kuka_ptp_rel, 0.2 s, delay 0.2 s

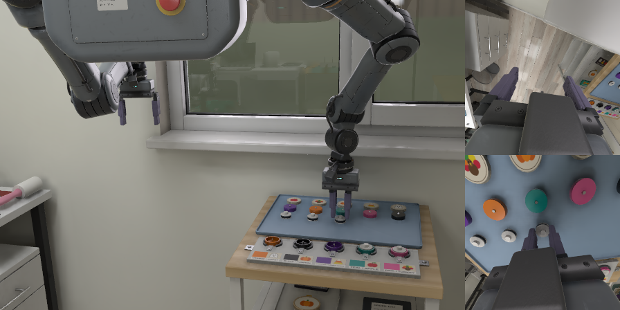R joints 58 42 -105 66 -47 -8 124, 455 -361 30, 0 0 -100, -18 -98 0, 27. L joints 34 -5 11 73 -32 -109 25, 599 229 264, 0 0 -100, 0 -100 0, 94. Torso joints 698. Base. Camera -943 -260 586, 95 13 -27, 12 -99 -4

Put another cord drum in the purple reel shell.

R: GRIP(7.5)
